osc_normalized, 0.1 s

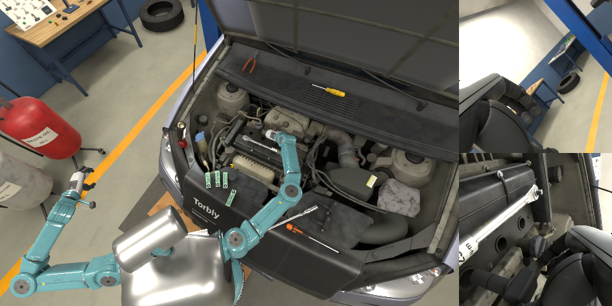R 664 -586 903, 45 -46 -77, 66 75 -6, 37, tips 16 11 125, 15 79 125, 6 45 63. L 501 360 1119, 50 0 -87, -87 0 -50, 46, tips 15 -16 124, 21 -77 125, 4 -77 125. Base. Camera 4 -256 2006, 48 -3 -88, -19 -98 -7

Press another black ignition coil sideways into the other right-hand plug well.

[0.002, -0.001, -0.006, 0.000, 0.000, 0.000, 0.55, 0.000, 0.000, 0.000, 0.000, 0.000, 0.000, 0.000, 0.000, 0.000, 0.000, 0.000, 0.000, 0.000, 0.000, 0.000, 0.05, 0.000, 0.000, 0.000, 0.000, 0.000, 0.000, 0.000, 0.000, 0.000, 0.000, 0.000, 0.000]
